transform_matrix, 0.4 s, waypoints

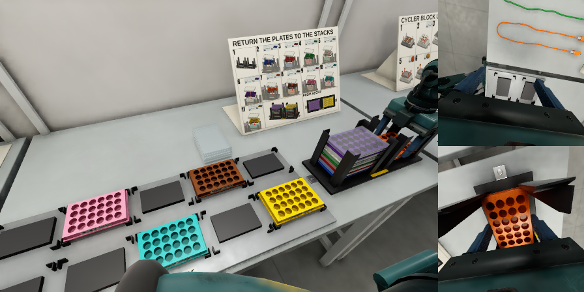R 374 -640 40, 0 0 -100, -100 -5 0, 80. L 290 436 164, -2 1 -100, 100 0 -2, 104. Base. Head -18 43. Camera 108 -25 440, 70 -23 -68, -31 -95 0
right matrix: 0.053 -0.999 0.000 0.374 -0.999 -0.053 -0.001 -0.640 0.001 0.000 -1.000 0.040; gripper: 0.080
left matrix: -0.004 1.000 -0.016 0.290 1.000 0.004 0.011 0.436 0.011 -0.016 -1.000 0.164; gripper: 0.104
base: 0.000 0.000 0.000
head: -0.314 0.749

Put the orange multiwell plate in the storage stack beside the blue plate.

right gripper: 0.104
left matrix: -0.004 1.000 -0.017 0.290 1.000 0.004 0.011 0.436 0.011 -0.016 -1.000 0.164
